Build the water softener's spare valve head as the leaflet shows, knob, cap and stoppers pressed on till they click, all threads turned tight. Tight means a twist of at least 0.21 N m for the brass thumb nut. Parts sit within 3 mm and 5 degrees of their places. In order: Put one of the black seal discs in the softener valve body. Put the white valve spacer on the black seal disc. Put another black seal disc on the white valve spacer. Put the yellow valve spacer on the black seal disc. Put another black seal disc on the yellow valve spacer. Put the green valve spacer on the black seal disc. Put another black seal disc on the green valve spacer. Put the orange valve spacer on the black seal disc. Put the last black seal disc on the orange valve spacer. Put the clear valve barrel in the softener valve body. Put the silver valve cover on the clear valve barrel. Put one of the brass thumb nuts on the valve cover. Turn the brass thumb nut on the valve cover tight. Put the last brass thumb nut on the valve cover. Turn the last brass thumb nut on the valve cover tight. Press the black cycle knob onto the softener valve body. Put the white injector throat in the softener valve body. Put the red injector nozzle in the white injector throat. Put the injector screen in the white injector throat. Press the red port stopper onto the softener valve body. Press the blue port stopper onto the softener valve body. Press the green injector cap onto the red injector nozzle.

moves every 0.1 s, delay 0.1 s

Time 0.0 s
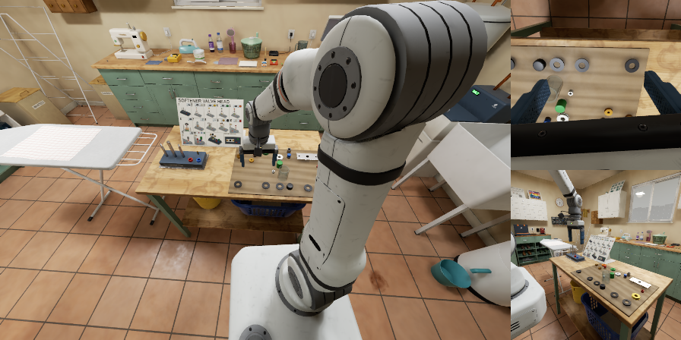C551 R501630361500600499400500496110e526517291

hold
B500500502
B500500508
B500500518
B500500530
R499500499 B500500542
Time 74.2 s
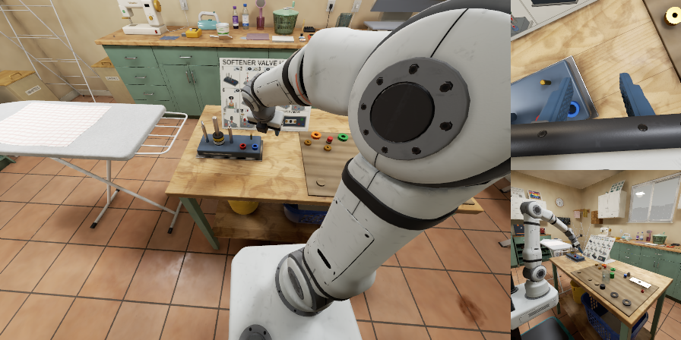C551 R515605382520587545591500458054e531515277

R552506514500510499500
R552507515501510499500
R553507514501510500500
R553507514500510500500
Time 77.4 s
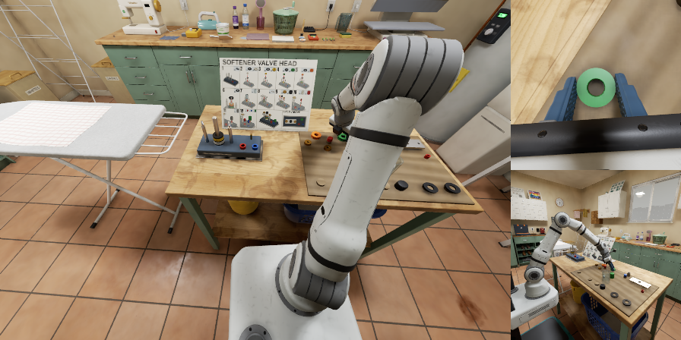C551 R599629404542587527555500416043e551528315

R500500500500500500490
R500498500500500500490
R499489500
R494478499
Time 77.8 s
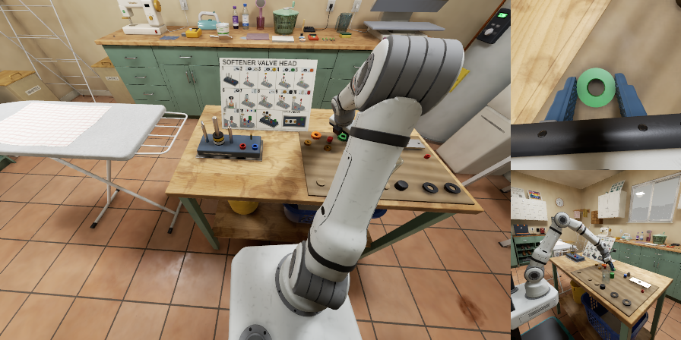C551 R599629404542587527555500416042e550528314

R479475497500496500500
R463477496500492500500
R453481495500491500500
R449484495500492500500
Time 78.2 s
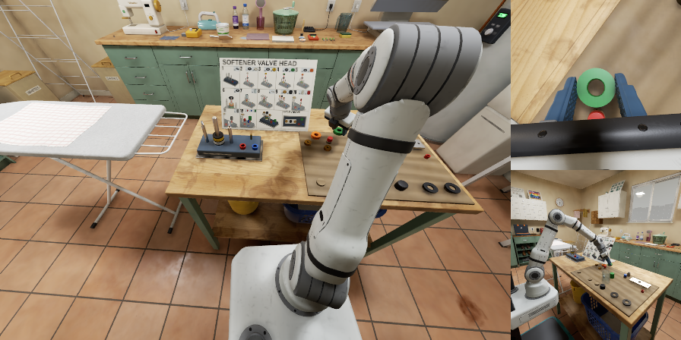C551 R588619403540587530561500421042e546524308

R448486495500491501500
R447485495500489501500
R447485494500489501500
R447486494500490500500
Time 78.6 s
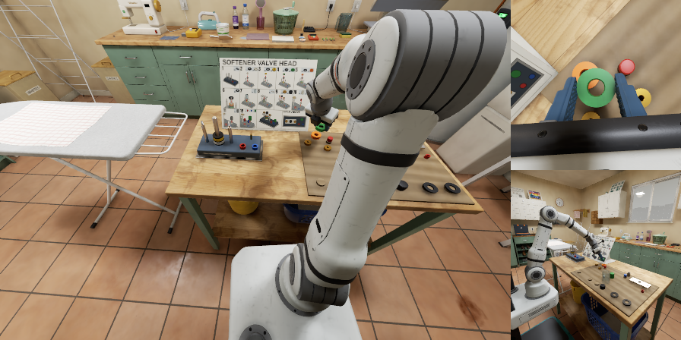C551 R566612401535587536572500430042e538519299

R448486495500490500500
R447485495499490501500
R447485495499490501500
R447486494500490501500
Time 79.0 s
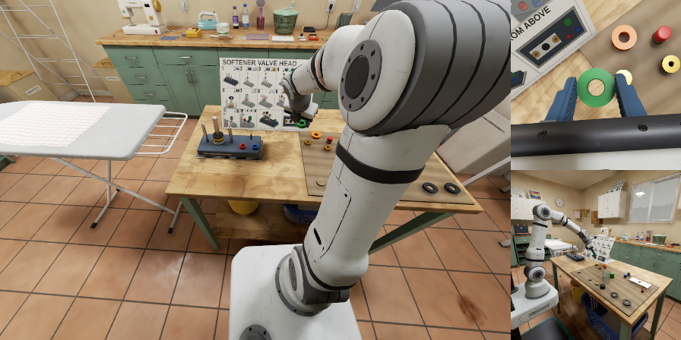C551 R543606398529587540581500442042e533517291

R447486494500490500500
R447485494500489500500
R447485495500489501500
R448485495500490501500
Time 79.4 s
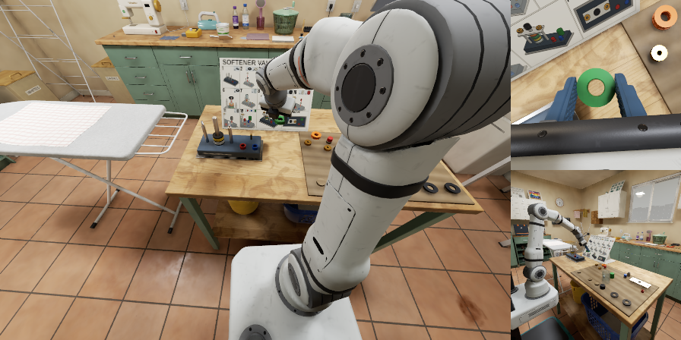C551 R520600395523587545589499455042e530516286

R447485495500490501500
R447486495500490500500
R447486494500489500500
R447485494500488501500
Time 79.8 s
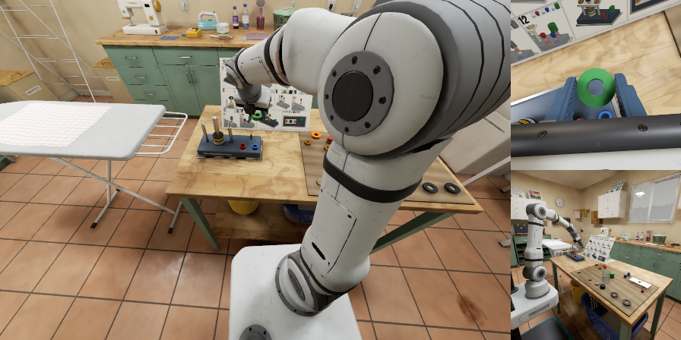C551 R498593393516586548595499469042e527516284

R447485494499489501500
R447486495499491500500
R449487495500492500500
R453487494500492501500
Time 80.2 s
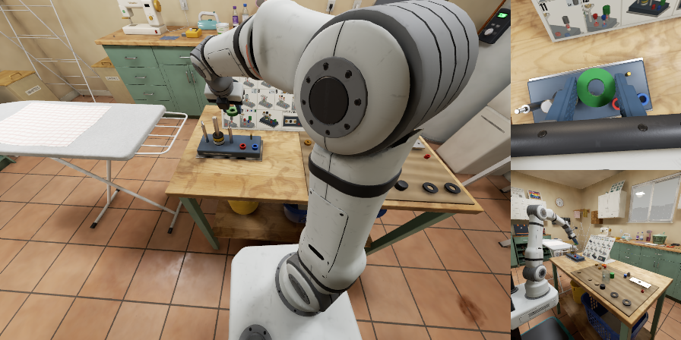C551 R475587390509587549599499484042e522517286

R464489495500493501500
R475493498500495500500
R487497499
R494498499500499501500
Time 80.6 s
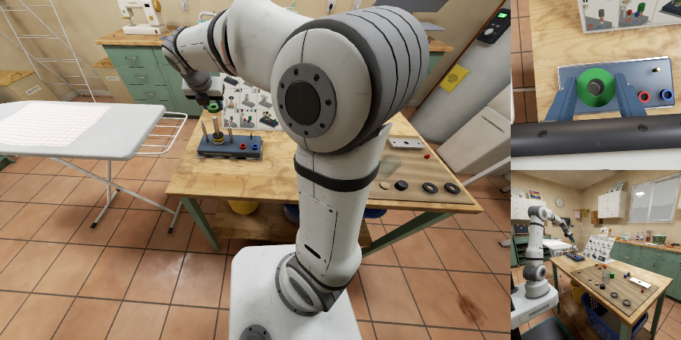C551 R461583388504587549600499492042e517518289

hold
hold
hold
R501510500
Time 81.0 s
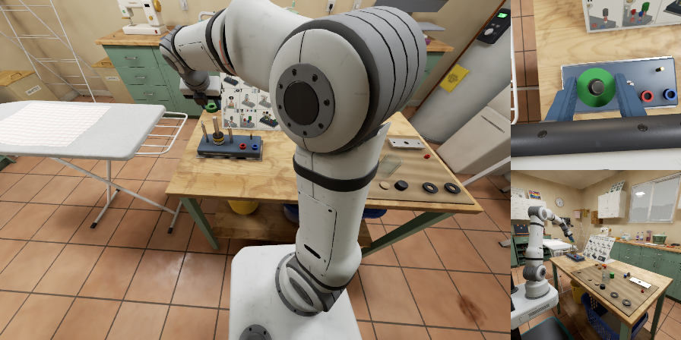C551 R460583388503587549600500493042e517518289

R501519500
R500520500
R500515500
R500512500
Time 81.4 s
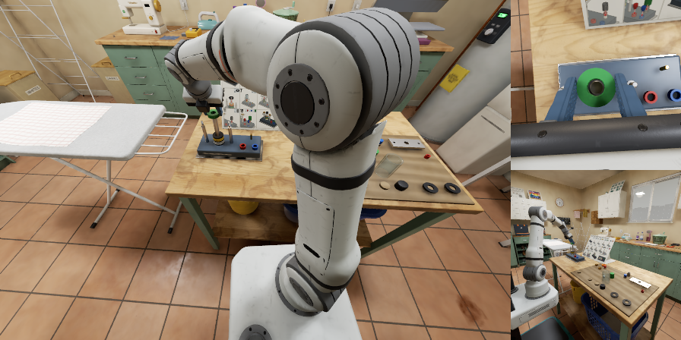C551 R460590388503587549600500493042e516519289

R500513500
R500521500
R500528500
R500532500
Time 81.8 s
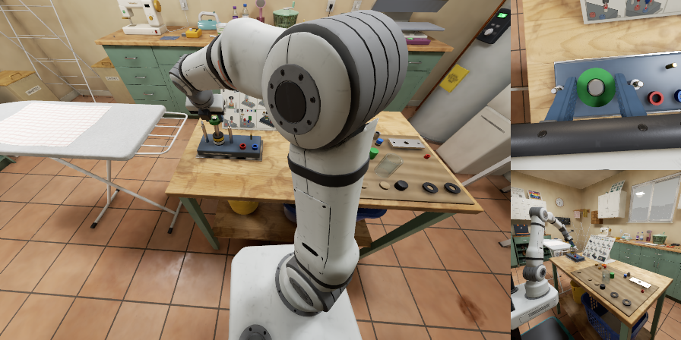C551 R460597388503587549600500493042e515519291

R500531500
R499526500
R500518500
R500509499
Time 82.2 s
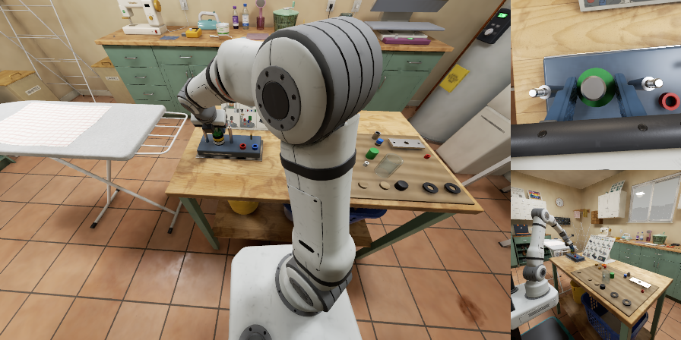C551 R460609388503587550600500493042e512520294

hold
hold
R500501500500500500511
hold
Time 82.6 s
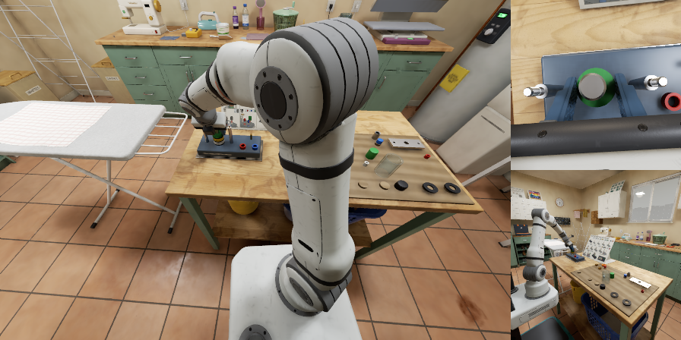C551 R460611388503587550600500493042e512521294

hold
hold
hold
hold
